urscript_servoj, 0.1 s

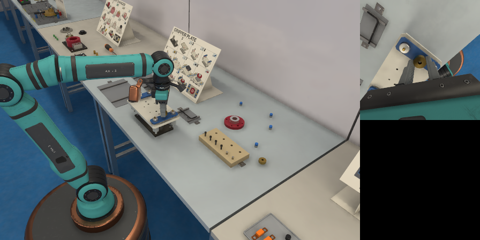R joints 4 -23 118 0 84 -159, 423 -25 975, 0 0 -100, -43 -90 0, 29. Base. Camera 110 -1021 1700, 29 75 -59, 93 -37 -1
servoj([0.0694, -0.3968, 2.0630, -0.0011, 1.4745, -2.7695])
rq_move(188)
set_base([0.000, 0.000, 0.0000])

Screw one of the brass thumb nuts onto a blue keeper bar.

servoj([0.0713, -0.3971, 2.0699, -0.0009, 1.4679, -2.7716])
rq_move(211)
set_base([0.000, 0.000, 0.0001])
